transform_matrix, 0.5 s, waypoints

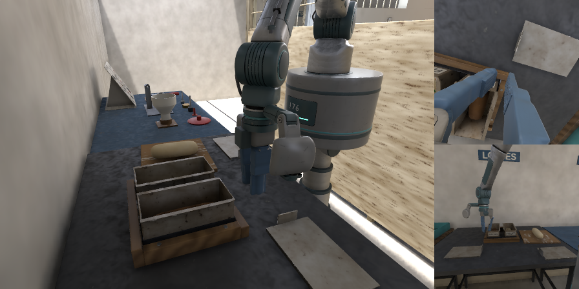R 606 304 115, 1 1 -100, 19 98 1, 20. Base. Camera 909 666 414, -46 -80 -39, -86 51 -2
matrix: -0.982 0.186 0.007 0.606 0.186 0.982 0.013 0.304 -0.004 0.014 -1.000 0.115; gripper: 0.020
base: 0.000 0.000 0.000

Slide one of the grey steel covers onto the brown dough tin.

matrix: -0.982 0.186 -0.003 0.533 0.186 0.982 0.001 0.336 0.003 0.000 -1.000 0.076
